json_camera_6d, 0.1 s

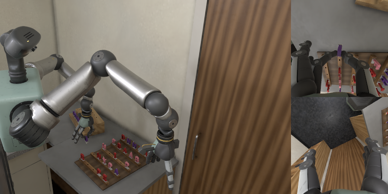R 60 279 1020, -5 89 45, -40 -44 81, 126, tips 0 -75 145, 23 74 147, 0 74 147, -23 74 147. L -379 251 1742, -10 90 42, 79 -18 59, 5, tips 0 11 144, 23 -78 145, 0 -11 146, -23 -81 144. Base. Camera 2006, 5 -89 -45
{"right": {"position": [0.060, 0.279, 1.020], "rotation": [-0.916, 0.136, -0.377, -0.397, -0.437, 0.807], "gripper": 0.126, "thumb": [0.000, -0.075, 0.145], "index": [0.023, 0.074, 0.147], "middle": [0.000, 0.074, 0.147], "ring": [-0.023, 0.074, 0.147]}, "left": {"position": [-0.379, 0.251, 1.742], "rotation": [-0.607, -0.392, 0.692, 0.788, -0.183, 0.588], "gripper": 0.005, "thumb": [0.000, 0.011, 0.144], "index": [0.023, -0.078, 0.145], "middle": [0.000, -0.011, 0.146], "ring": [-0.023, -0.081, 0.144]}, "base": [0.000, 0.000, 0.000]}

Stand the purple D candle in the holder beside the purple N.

{"right": {"position": [0.060, 0.279, 1.020], "rotation": [-0.916, 0.136, -0.377, -0.397, -0.437, 0.807], "gripper": 0.126, "thumb": [0.000, -0.075, 0.145], "index": [0.023, 0.074, 0.147], "middle": [0.000, 0.074, 0.147], "ring": [-0.023, 0.074, 0.147]}, "left": {"position": [-0.398, 0.225, 1.787], "rotation": [-0.585, -0.408, 0.701, 0.803, -0.172, 0.570], "gripper": 0.000, "thumb": [0.000, 0.003, 0.140], "index": [0.023, -0.078, 0.145], "middle": [0.000, 0.004, 0.140], "ring": [-0.023, -0.081, 0.144]}, "base": [0.000, 0.000, 0.000]}
